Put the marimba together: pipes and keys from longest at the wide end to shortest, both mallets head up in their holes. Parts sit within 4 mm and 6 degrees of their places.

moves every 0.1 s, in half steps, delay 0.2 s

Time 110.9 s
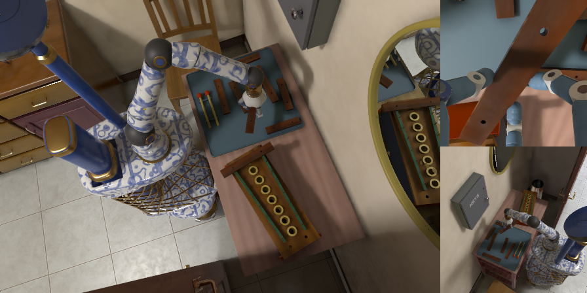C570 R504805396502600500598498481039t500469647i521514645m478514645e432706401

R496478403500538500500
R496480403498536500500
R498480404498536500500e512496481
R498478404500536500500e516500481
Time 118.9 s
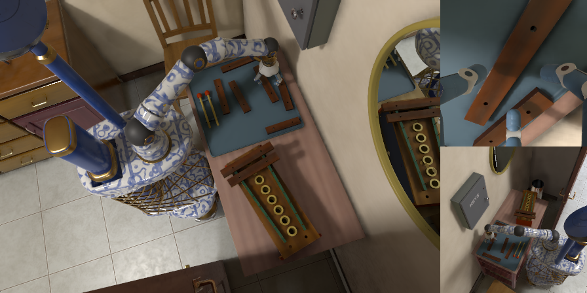C570 R522836449502600500591498542064t500460647i535520646m466520647e451743419

R500518500t500505500i496497500m504497500
R498514500t500507500i494496500m507496500
Rt500511500i490494500m510494500
R496502498t500508500i490494500m509495500
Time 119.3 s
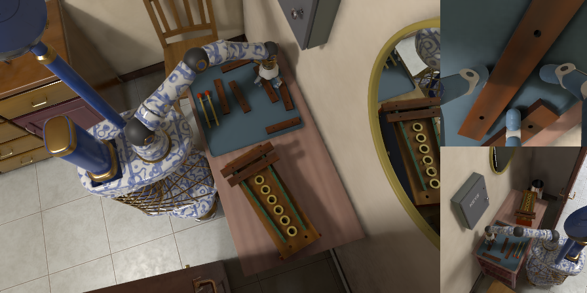C570 R522842449502600500591498542058t500463647i532519646m468518647e453747420

Rt500502499i498499499m502499499
R500504500t500504498i497498498m503497498
Rt500506497i497496497m505496496
Rm504496497
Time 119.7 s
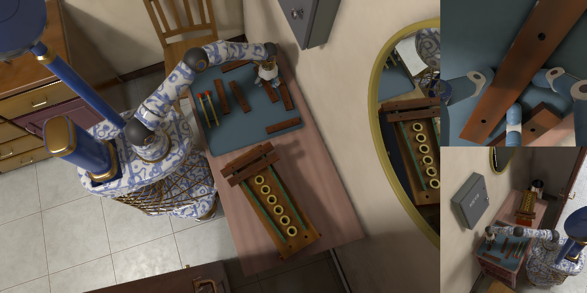C570 R521842449502600500591498542044t500468647i525515647m475515647e452746420

R502498500t500509498i494495498m506494498
R502482500i495495499m504495499
R500460498t500509498i496495499
R499430490i498495499m503494499e484462497
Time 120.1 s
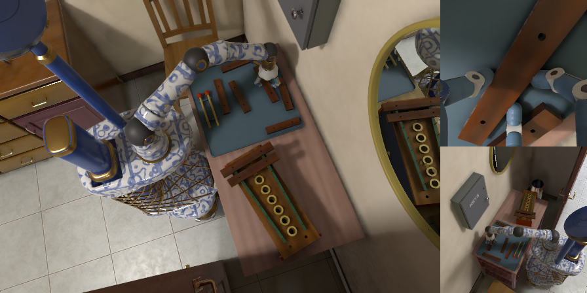C570 R522842449502600500591498542041t500468646i523515645m478514645e452746420

R498408478
R495402459
R494404443
R494418429498502502500
